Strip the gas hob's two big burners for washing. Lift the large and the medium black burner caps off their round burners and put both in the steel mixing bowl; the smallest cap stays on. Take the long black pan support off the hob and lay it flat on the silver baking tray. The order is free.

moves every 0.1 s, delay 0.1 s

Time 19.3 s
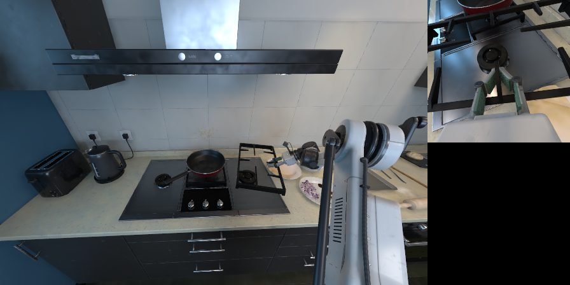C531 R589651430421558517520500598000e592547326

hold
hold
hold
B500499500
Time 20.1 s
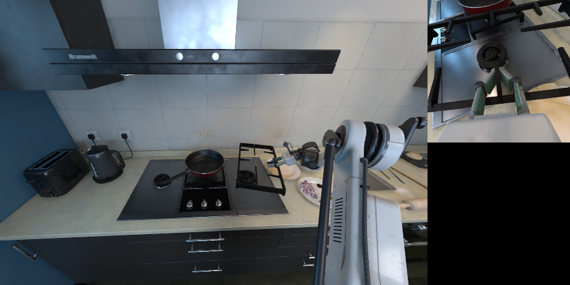C531 R589651430420558516520500598000e591548326

B500468500
B500462500
B500457500
B500452500
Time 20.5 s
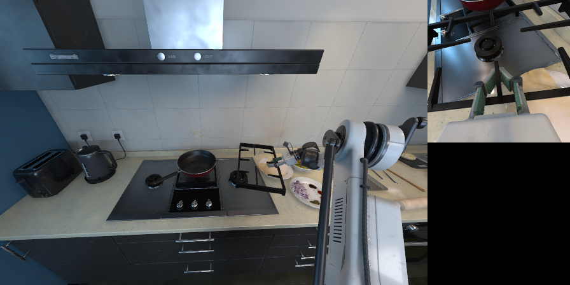C531 R589651430420558516520500598000e590548326

B501447500
B501443500
R501496499 B500439500
B500436500
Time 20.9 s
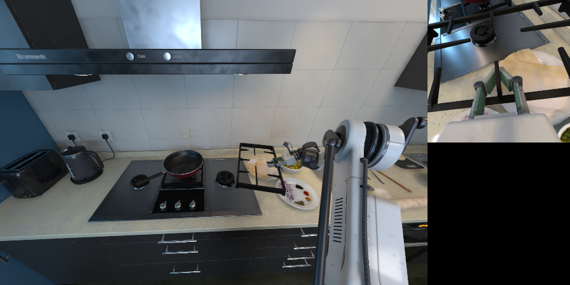C531 R589651429420558516520500598000e589548326

B500433500
B500431500
B500429501
B500428501
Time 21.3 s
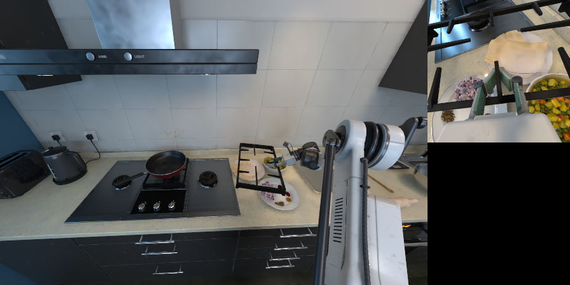C531 R589651429420558516520500598000e588548326

B500427500
B500428500
B500428500
B500429500
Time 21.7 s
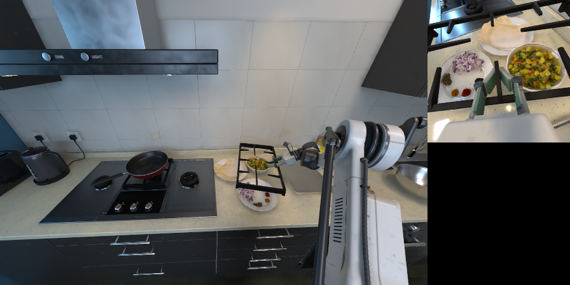C531 R589651429420558517520500598000e592548326

B500431500
B500434500
B500437500
B500441500
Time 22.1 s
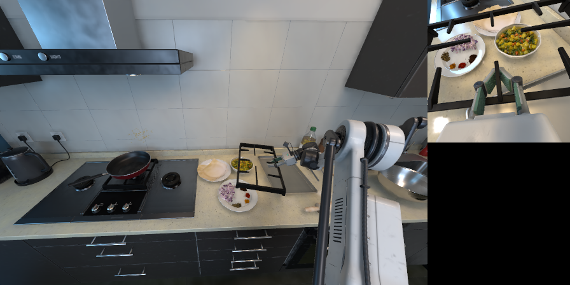C531 R589651429420558516520500598000e589548326

B500445500
B500449500
B500453500
B500459500
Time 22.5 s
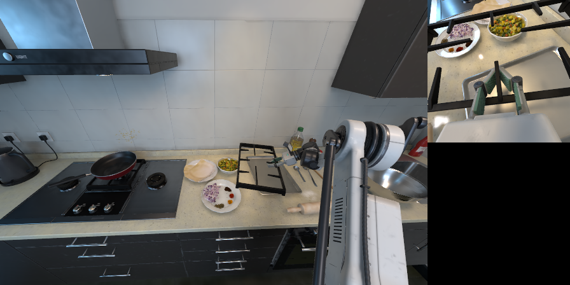C531 R589651429420558516520500598000e589548326

B500465500
B500471500
B500476501
B500483500
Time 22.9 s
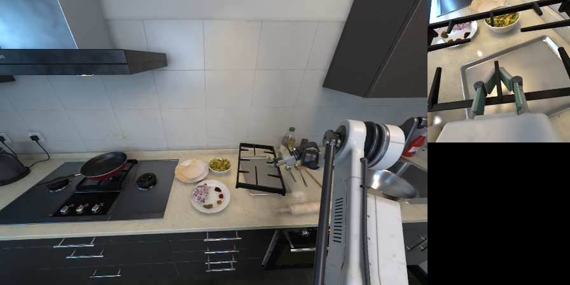C531 R589651429420558516520500598000e591548326

B500489500
hold
hold
hold
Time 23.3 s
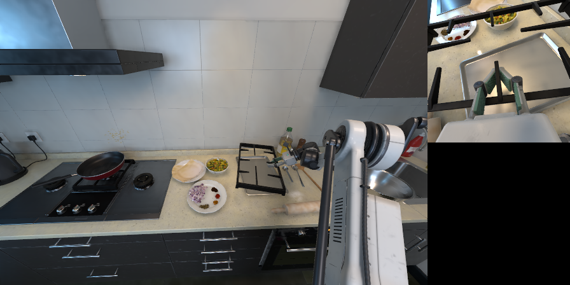C531 R589651429420558517520500598000e592548326

hold
hold
hold
hold
R507503504
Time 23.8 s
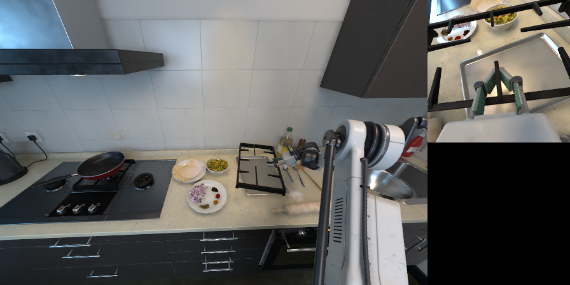C531 R589651429420558516520500598000e592548326

R513511511501501505500
R521523519501502505500
R525533523501504505500
R521539519
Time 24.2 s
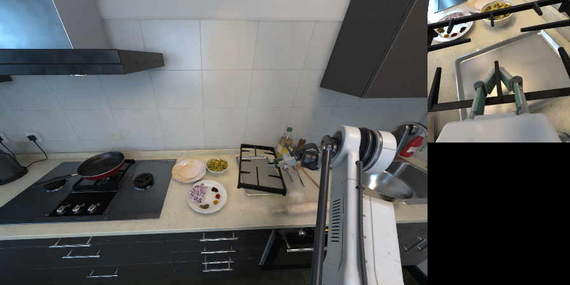C531 R593656433420557517521501598000e594553329

R514541512502502504500
R507535505
R503527501
R501520499
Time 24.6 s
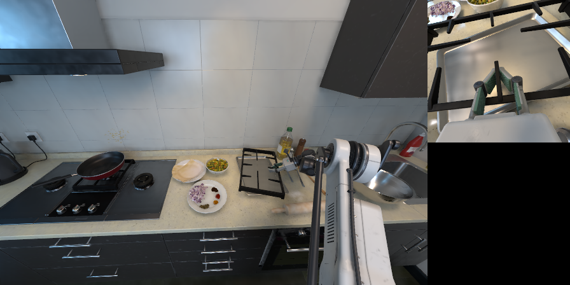C531 R597670438421558519523500597000e598566333

R501514499
R501508499
hold
hold
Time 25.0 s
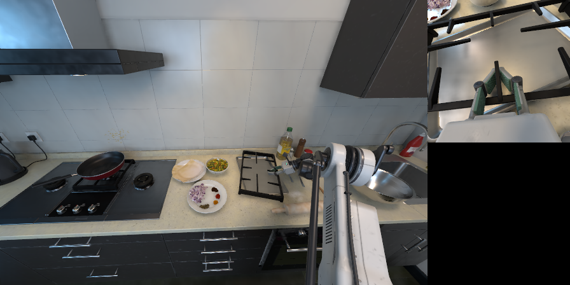C531 R598675438421558519523500597000e599571335

hold
R499500499500500499540
R499500499500500499540
R500501499500500500540
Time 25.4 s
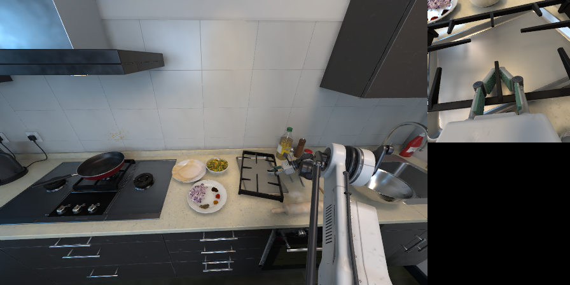C531 R597675438421558519523500597009e599571336

R500503501500500501540
R501501500500500501540
R500500500500500500540
R500500500500500500540
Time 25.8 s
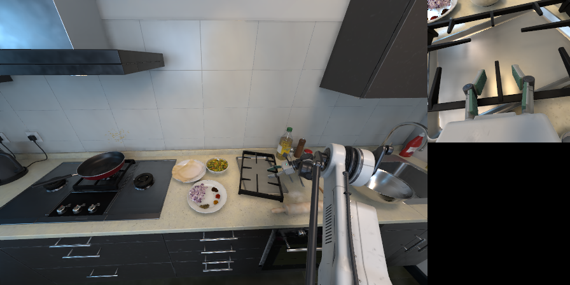C531 R598675438420558519523500597063e599571336

R500500500500500500540
R500500500500500500540
R500500500500500500528
R501500500
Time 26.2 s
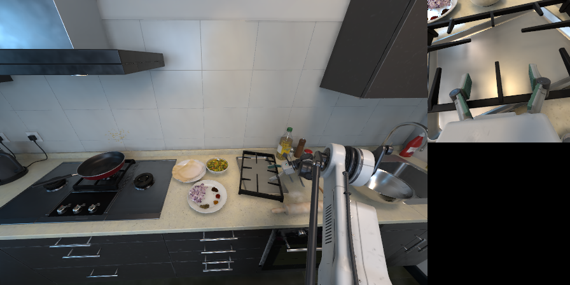C531 R597675438420558519523500597119e599571336

hold
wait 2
R501498500
R502489500
R503478499
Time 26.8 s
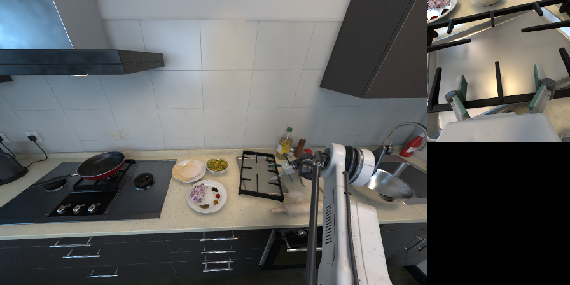C531 R597675438421558519523500597126e599571336

R500465498
R493457497500499499500
R477458495499498494500
R459463494499497488500
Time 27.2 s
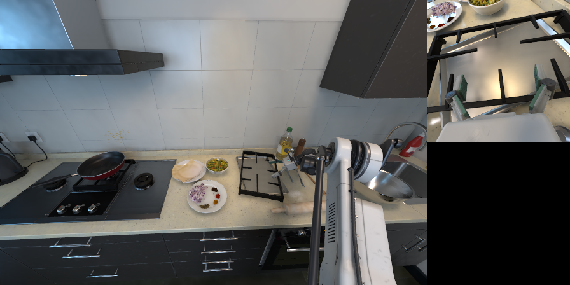C531 R597665437421558518523500597126e598564333

R443470492498496484500
R434476491498495482500
R430482491498496482500
R427486492499496484500
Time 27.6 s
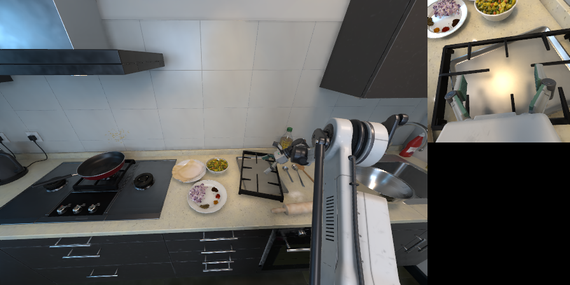C531 R580655435431571514518498598126e586548329

R426489492499496486500
R425492493499497488500
R425495494499497489500
R424497494499498490500
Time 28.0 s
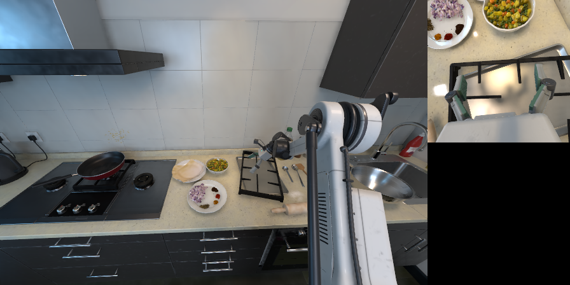C531 R556652433442581510514497599126e571536325

R424498494499497491500
R424499494499497491500
R424499495499497491500
R424498495499498490500
